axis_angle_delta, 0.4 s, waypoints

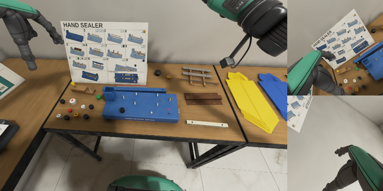R 609 -157 398, 100 -6 -6, 7 91 41, 96, tips 15 -12 123, 23 106 124, 6 106 125, -10 40 66, -21 39 60. L 417 284 322, 0 0 -100, -100 0 0, 96, tips 15 12 123, 23 -106 124, 6 -106 125, -10 -40 66, -21 -39 59. Base. Head 4 43. Camera 150 6 496, 61 6 -79, 8 -100 -1

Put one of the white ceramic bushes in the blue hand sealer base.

right position: -2.2 -7.6 -15.8; rotation: 0.57 0.73 -0.37 60.6; thumb: 0.0 0.0 0.0; index: 0.0 0.0 0.0; ring: 0.0 0.0 0.0; little: 0.1 0.0 0.1
left position: 0.0 0.0 0.1; rotation: 0.70 -0.39 0.59 0.1; thumb: 0.0 0.0 0.0; index: 0.0 0.0 0.0; middle: 0.0 0.0 0.0; ring: 0.0 0.0 0.0; little: 0.1 0.1 0.0
base: 0.1 0.0 0.0
head: 0.0 -0.3
